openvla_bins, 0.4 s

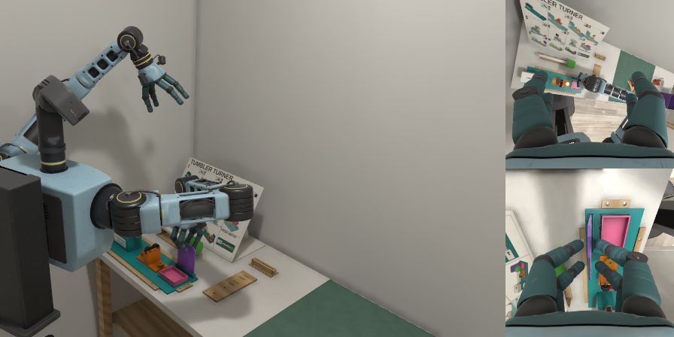R -227 264 1542, -8 93 35, -69 20 -69, 16, tips 19 -16 131, 19 16 131, -19 16 131, -19 -16 131. L -276 -214 1454, 41 78 47, 83 -11 -55, 112, tips 19 66 131, 19 -66 131, -19 -66 131, -19 66 131. Base. Camera 1697, 7 -93 -35

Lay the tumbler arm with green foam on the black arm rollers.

118 82 148 127 128 127 67 128 122 128 128 134 128 128 134 128 128 122 128 128 128 128 128 128 128 255 128 128 128 128 128 128 128 128 128 128 128 128 128 128 128
